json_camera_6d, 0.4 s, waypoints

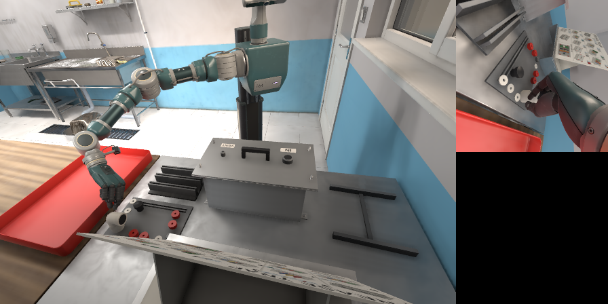R -386 178 707, -10 99 12, 93 13 -33, 0, tips 15 37 124, 16 56 126, 6 44 74, -10 40 66, -22 39 60. Base. Camera 587, -9 -81 -58
{"arm": {"position": [-0.386, 0.178, 0.707], "rotation": [0.340, -0.078, 0.937, 0.935, 0.135, -0.328], "gripper": 0.000, "thumb": [0.015, 0.037, 0.124], "index": [0.016, 0.056, 0.126], "middle": [0.006, 0.044, 0.074], "ring": [-0.010, 0.040, 0.066], "little": [-0.022, 0.039, 0.060]}, "base": [0.000, 0.000, 0.000]}

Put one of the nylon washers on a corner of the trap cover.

{"arm": {"position": [-0.388, 0.205, 0.713], "rotation": [0.273, -0.084, 0.958, 0.960, 0.091, -0.265], "gripper": 0.000, "thumb": [0.015, 0.037, 0.124], "index": [0.016, 0.056, 0.126], "middle": [0.006, 0.044, 0.075], "ring": [-0.010, 0.040, 0.067], "little": [-0.021, 0.039, 0.060]}, "base": [0.000, 0.000, 0.000]}
